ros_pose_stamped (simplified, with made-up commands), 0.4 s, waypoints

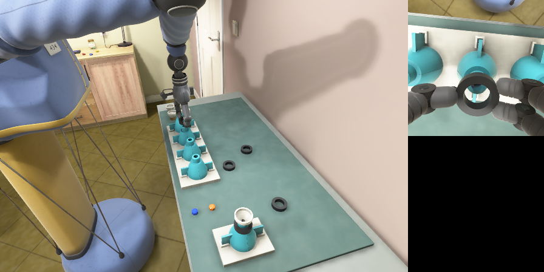R 573 -72 135, 0 0 -100, -13 99 0, 39, tips 0 -31 158, 15 31 160, -15 29 160. Base. Camera 551 -953 668, 9 81 -58, 99 -16 -6
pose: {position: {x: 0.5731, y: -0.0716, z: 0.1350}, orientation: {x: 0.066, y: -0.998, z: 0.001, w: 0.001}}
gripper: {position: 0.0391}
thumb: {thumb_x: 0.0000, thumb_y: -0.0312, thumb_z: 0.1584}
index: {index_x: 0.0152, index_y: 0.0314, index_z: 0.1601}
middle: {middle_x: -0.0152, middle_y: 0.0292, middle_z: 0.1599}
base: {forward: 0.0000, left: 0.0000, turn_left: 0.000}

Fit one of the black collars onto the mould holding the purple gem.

pose: {position: {x: 0.5724, y: -0.0707, z: 0.1204}, orientation: {x: 0.066, y: -0.998, z: 0.000, w: 0.000}}
gripper: {position: 0.0242}
thumb: {thumb_x: 0.0000, thumb_y: -0.0258, thumb_z: 0.1564}
index: {index_x: 0.0152, index_y: 0.0244, index_z: 0.1579}
middle: {middle_x: -0.0152, middle_y: 0.0262, middle_z: 0.1589}
base: {forward: 0.0000, left: 0.0001, turn_left: 0.000}
